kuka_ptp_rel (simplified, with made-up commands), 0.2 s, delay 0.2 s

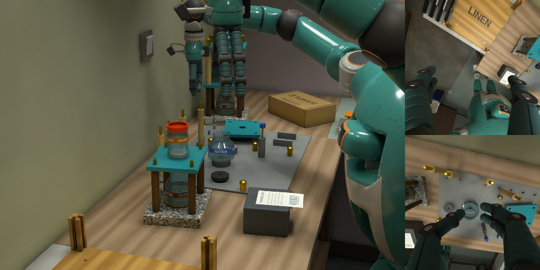R joints 91 99 -69 79 -77 98 -73, 439 -547 251, 0 0 -100, -24 -97 0, 27, tips 0 -22 146, 12 22 147, -12 22 147. L joints 138 56 -85 62 -60 115 -48, 492 187 468, 0 0 -100, 0 -100 0, 126, tips 0 75 145, 12 -74 147, -12 -74 147. Torso joints 461. Base. Camera 671 1088 703, -14 -93 -34, -99 16 -1

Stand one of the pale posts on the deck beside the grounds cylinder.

R: PTP_REL {A1 -3.12, A2 0.00, A3 -0.82, A4 -7.45, A5 0.55, A6 -1.79, A7 -7.69}
